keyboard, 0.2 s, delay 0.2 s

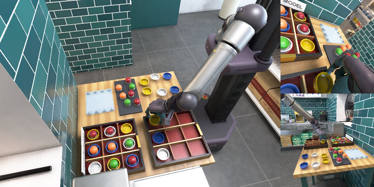R 69 761 479, 0 100 0, -84 0 55, 30, tips 15 16 124, 15 78 125, 6 45 63, -10 42 56, -22 41 51. Base. Camera 831, 0 77 64, 100 0 0

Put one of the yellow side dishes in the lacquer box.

> f13 x15
